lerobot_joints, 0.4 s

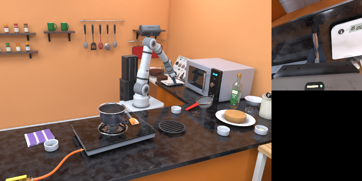R joints -104 7 126 -29 30 60, -2 460 56, 15 39 -91, -93 38 1, 12. Torso joints 381. Base. Camera 1650 -1088 740, -79 51 -33, 54 84 2
{"j1.pos": -104.3, "j2.pos": 7.2, "j3.pos": 125.7, "j4.pos": -29.1, "j5.pos": 29.7, "j6.pos": 59.8, "grip.pos": 11, "t1.pos": 380.6, "forward.pos": 0.0, "left.pos": 0.0, "turn_left.pos": 0.0}

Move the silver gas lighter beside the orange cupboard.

{"j1.pos": -94.0, "j2.pos": 1.0, "j3.pos": 126.4, "j4.pos": -27.0, "j5.pos": 36.4, "j6.pos": 61.9, "grip.pos": 7, "t1.pos": 380.5, "forward.pos": 0.1, "left.pos": 0.0, "turn_left.pos": 0.0}
